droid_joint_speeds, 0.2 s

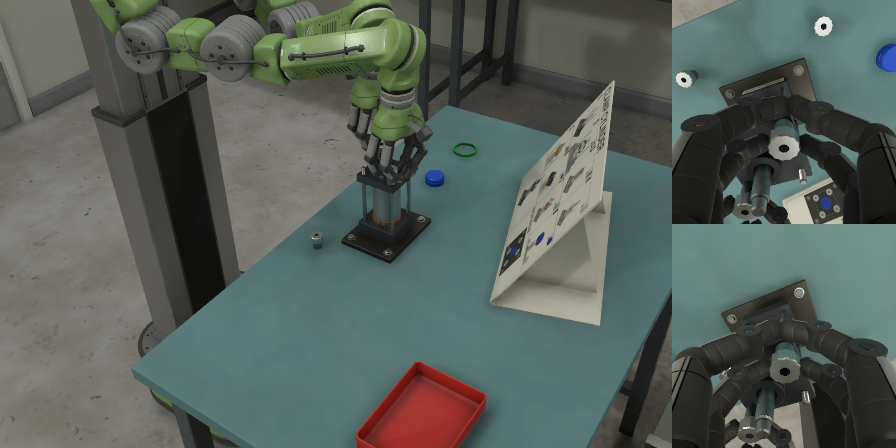R joints -16 28 50 25 133 130 -101, 617 -42 187, -1 0 -100, -35 -94 0, 0, tips 18 -7 142, 18 3 140, -18 18 146, -18 -18 146. L joints -21 5 55 57 109 160 20, 520 33 187, 0 1 -100, 35 93 1, 0, tips 19 8 142, 18 -3 140, -18 -18 146, -18 18 146. Torso joints 827. Base. Camera 1219 -993 935, -49 62 -61, 81 59 -5

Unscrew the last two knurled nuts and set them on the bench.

[-0.06, 0.09, 0.12, -0.35, 0.14, -0.23, -1.75, 1.00, 0.000, -0.043, 0.020, 0.000, 0.055, 0.030, 0.000, 0.059, 0.033, 0.000, -0.059, 0.032, -0.07, 0.19, -0.38, 0.28, -0.38, 0.41, 1.66, 1.00, 0.000, 0.037, 0.020, 0.000, -0.053, 0.027, 0.000, -0.061, 0.037, 0.000, 0.061, 0.033, 0.000, 0.000, 0.000, 0.00]
